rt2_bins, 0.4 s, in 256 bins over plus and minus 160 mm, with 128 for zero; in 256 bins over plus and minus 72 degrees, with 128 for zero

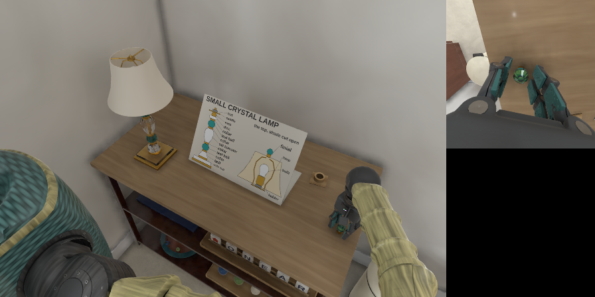R 676 -561 36, 0 0 -100, 35 94 0, 42. Base. Camera 30 -544 943, 58 40 -71, 54 -84 -3

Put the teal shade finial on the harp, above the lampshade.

0 128 128 128 128 128 128 217 128 128 128
